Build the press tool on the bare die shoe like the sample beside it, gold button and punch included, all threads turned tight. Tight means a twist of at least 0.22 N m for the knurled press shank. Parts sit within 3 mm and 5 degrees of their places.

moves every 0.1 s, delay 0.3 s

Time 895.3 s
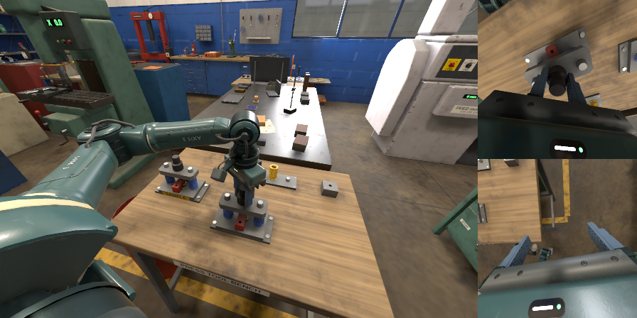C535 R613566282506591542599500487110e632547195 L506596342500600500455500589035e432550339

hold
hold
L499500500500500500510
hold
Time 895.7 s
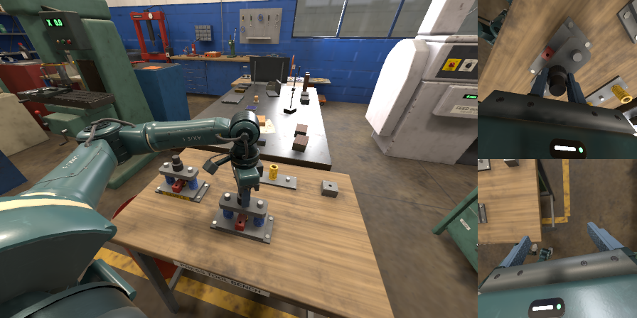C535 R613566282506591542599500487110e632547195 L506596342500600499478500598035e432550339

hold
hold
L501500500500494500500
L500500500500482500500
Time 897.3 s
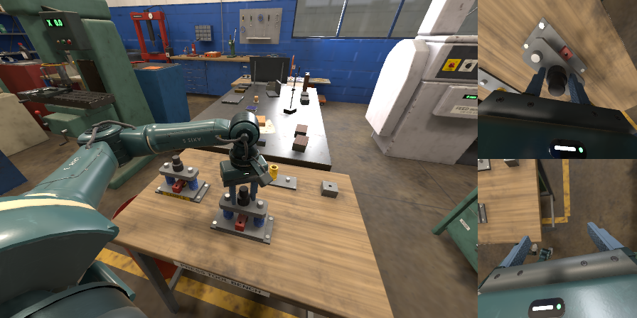C535 R613566282506591542599500487110e632547195 L506597342500600499411500454045e432551339

L500500500500445500500
L500500500500444500500
L500500500500444500500
L500500500500444500500
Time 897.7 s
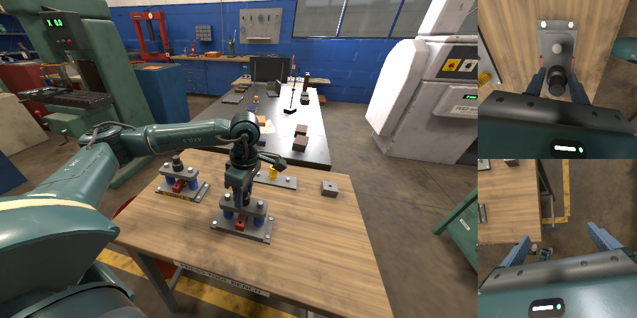C535 R613566282506591542599500487110e632547195 L506597342500600499471499404045e432552339

L500500500500444500500
L500500500500444501500e501498501
L500500500500444501500
L500500500500444500500
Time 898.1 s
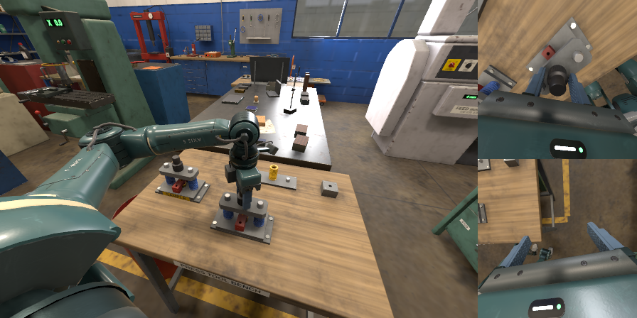C535 R613566282506591542599500487110e632547195 L506597342500600499549499413045e432553339

L500500500500444500500
L500500500500444500500
L500500500500445500500
L500500500500445501500
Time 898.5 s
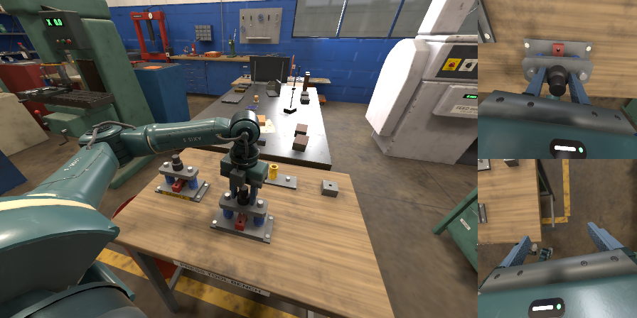C535 R613565282506591542599500487110e632547195 L506596342500600499597500475045e432552339

L500500500500449501500
L500500500500459500500
L500500500500473500500
L500500500500487500500
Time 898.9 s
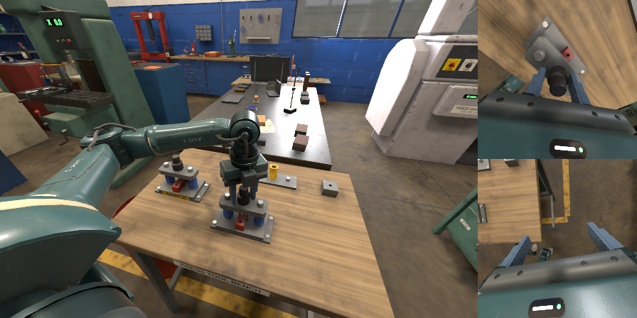C535 R613565282506591542599500487110e632547195 L506596342499600499587501550045e433553339

hold
hold
L500500500500501500478
Le498497500
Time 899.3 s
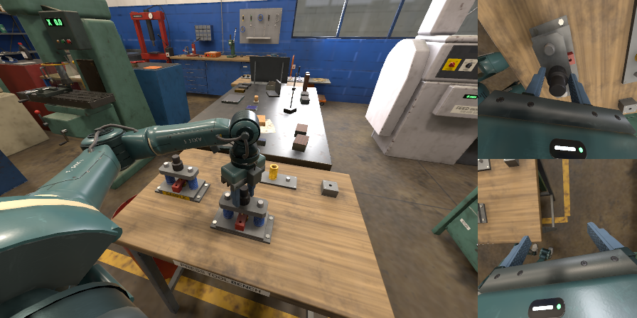C535 R613565282506591542599500487110e632547195 L506596342500600499571501570045e433553339

hold
hold
hold
hold
hold
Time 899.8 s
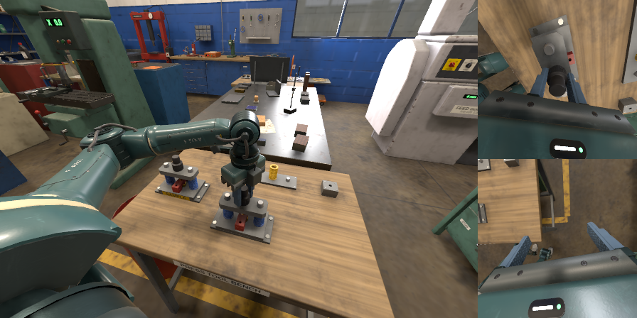C535 R613565282506591542599500487110e632547195 L506596342500600499572501570035e433553339

hold
L499500500500512500500
L499500500500526500500
L499500500500540500500
L499500500500550500500
L499500500500555500500
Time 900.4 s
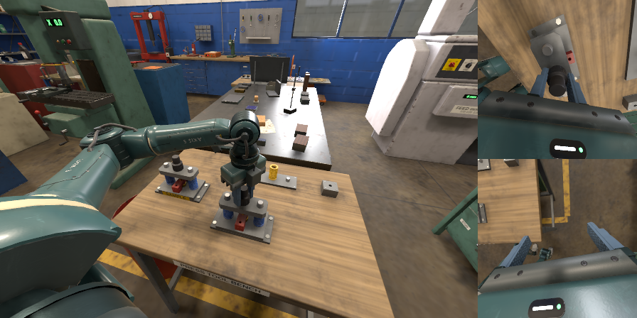C535 R613566282506591542599500487110e632547195 L506596342500600499583501556035e432553339

L499500500500556500500
L499500500500556500500
L499500500500556500500e498497500
L499500500500557500500
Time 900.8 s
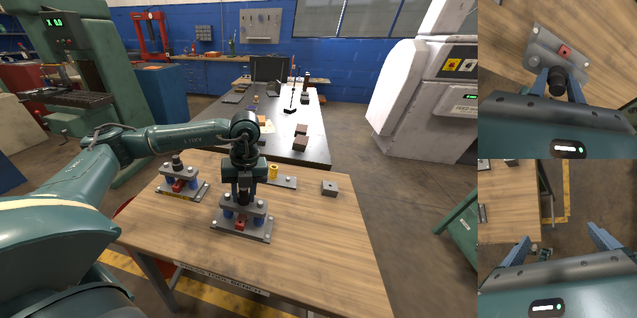C535 R613566282506591542599500487110e632547195 L506596342500600499599500485035e433553339

L499500500500557500500
L499500500500556500500
L499500500499556500500
L499500500499556500500
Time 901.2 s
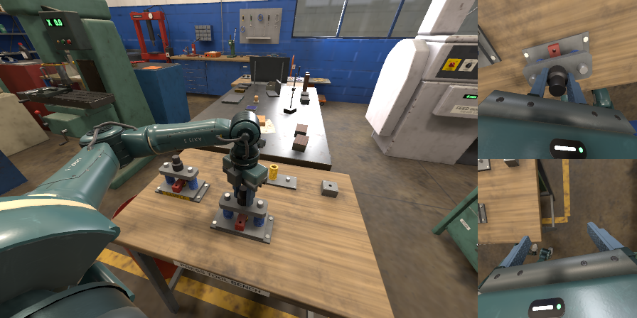C535 R613566282506591542599500487110e632547195 L506597342499600500558500418035e433552339

L499500500499556500500
L499500499499556500500e498497500
L499500499499556500500
L499500499499556500500
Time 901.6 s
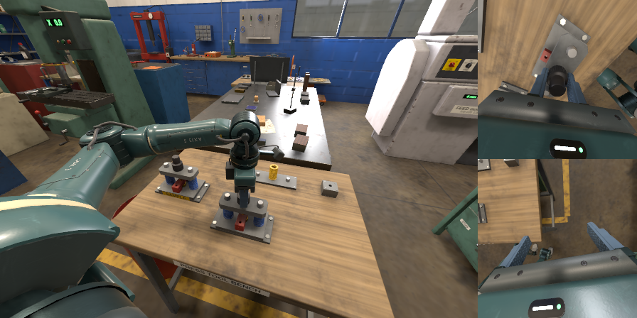C535 R613566282506591542599500487110e632547195 L506597342499600500492500400035e433552339

L499500500499556500500
L499500500499556500500
L499500500499556500500
L499500499499556500500e500497500
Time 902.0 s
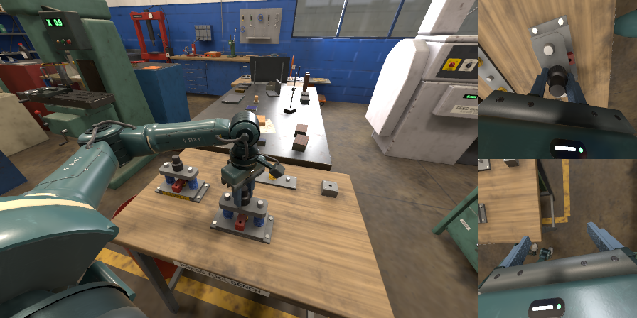C535 R613566282506591542599500487110e632547195 L506597342500600500416500445035e432551339

L499500500499556500500
L499500500500556500500
L499500500500556500500
L499500500500556501500
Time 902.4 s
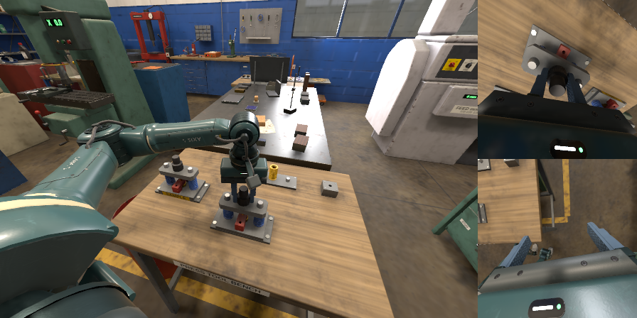C535 R613566282506591542599500487110e632547195 L506597342500600500402500522035e432551339

L499500500500554500500
L499500500500546500500
L499500500500534500500
L499500500500519500500
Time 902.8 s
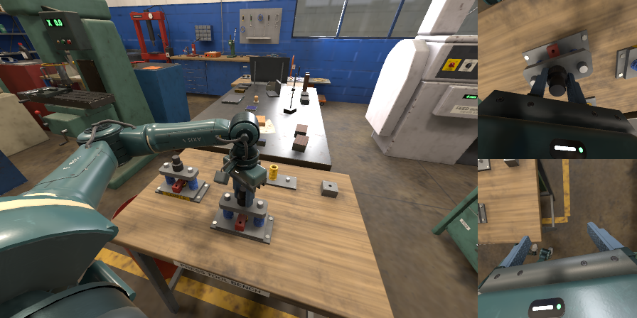C535 R613566282506591542599500487110e632547195 L506597342500600499447500585035e432551339

hold
hold
L499500500500500500500
hold
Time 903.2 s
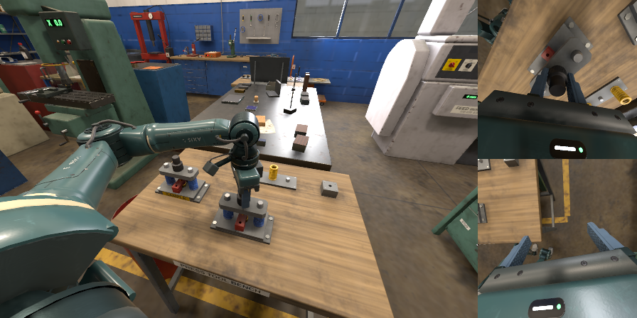C535 R613566282506591542599500487110e632547195 L506597342500600499477501597035e432551339

L499500500500500500510
hold
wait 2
L501500499500498500500
L501500499500488500500
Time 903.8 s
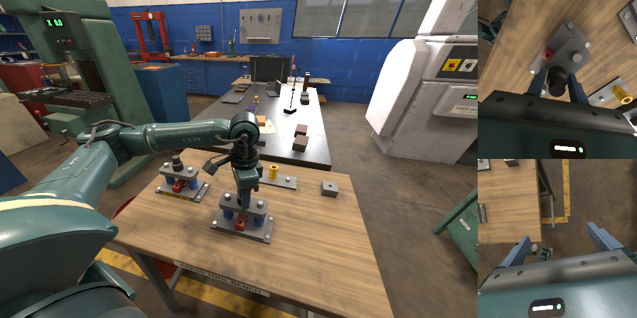C535 R613566282506591542599500487110e632547195 L506597342500600499478501598045e432551339

L500500500500475500500e502496501
L500500500500461500500
L500500500500451500500
L500500500500446500500
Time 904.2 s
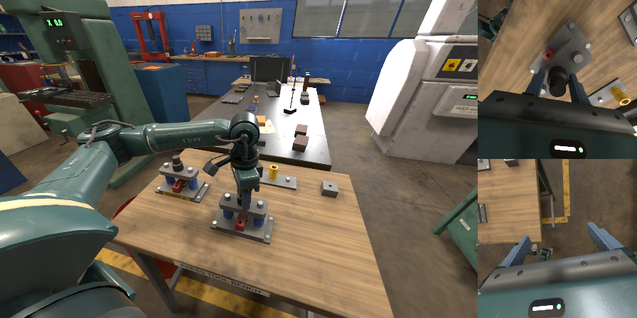C535 R613566282506591542599500487110e632548195 L506597342500600499467501594045e432550339

L500500500500445500500
L500500500500445500500
L500500500500445500500
L500500500500445500500
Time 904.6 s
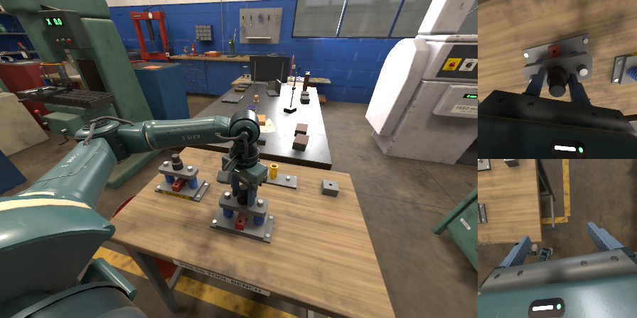C535 R613564282506591542599500487110e632547196 L506596342500600500419500559045e432549339

L500500500500445500500
L500500500500445500500
L500500500500445500500e501497500
L500500500500445500500
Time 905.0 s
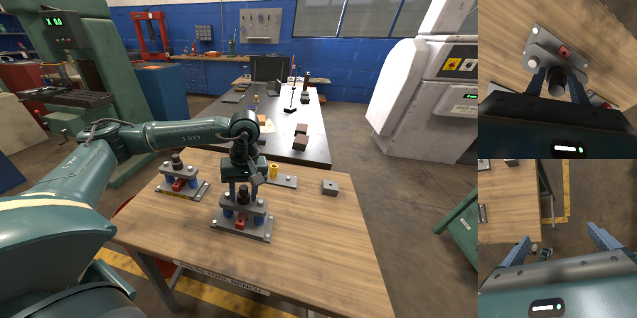C535 R613564282506591542599500487110e632547196 L506596342500600500403500474045e432550339

L500500500500445500500
L500501500500445500500
L500500500500445500500
L500500500500445500500
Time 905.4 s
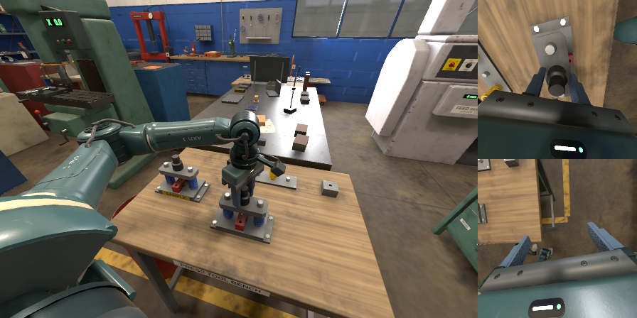C535 R613565282506591542599500487110e632547195 L506597342500600500451500413045e432551339

L500500500500445500500
L500500500500445500500
L500500500500445500500
L500500500500445500500e500498500
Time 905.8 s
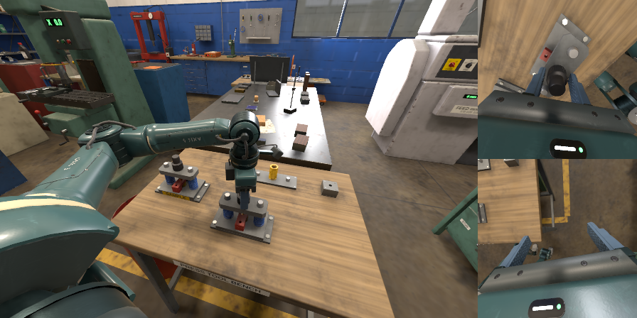C535 R613565282506591542599500487110e632547195 L506597342500600499527499404045e432552339

L500500500500445501500
L500500500500445501500
L500500500500445500500
L500500501500445500500
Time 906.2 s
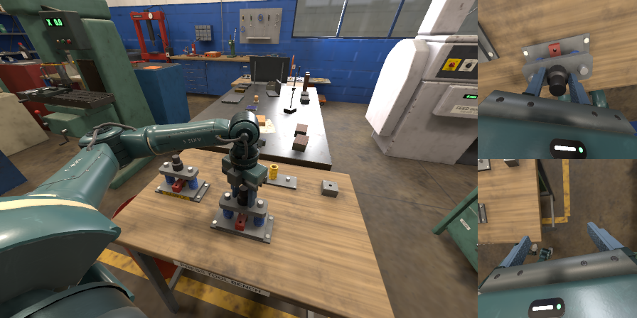C535 R613565282506591542599500487110e632547195 L506597342500600499588500452045e432552339

L500500500500445500500
L500500500500445500500
L500500500500447501500
L500500500500455501500
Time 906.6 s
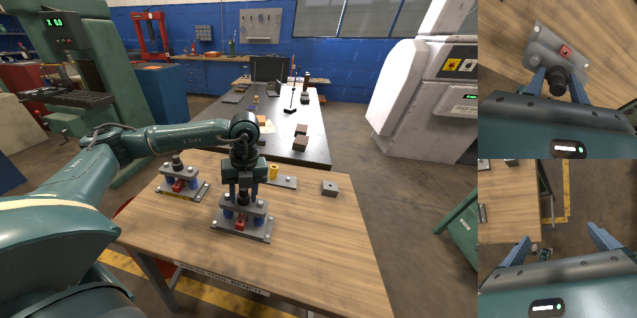C535 R613565282506591542599500487110e632547195 L506597342500600499596500529045e432553339

L500500500500466500500e499499500
L500500500500481500500
L500500500500493500500
hold
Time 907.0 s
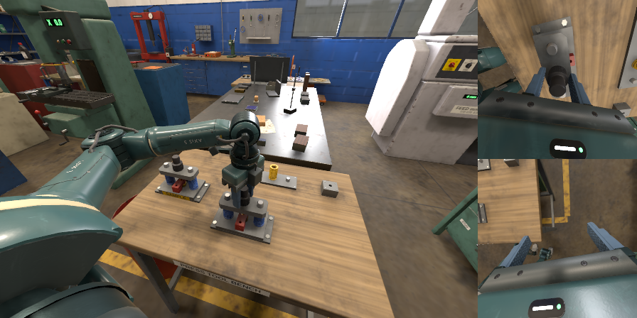C535 R613565282506591542599500487110e632547195 L506597342499600499555501583045e433554339

L500500500500500500478
hold
hold
hold
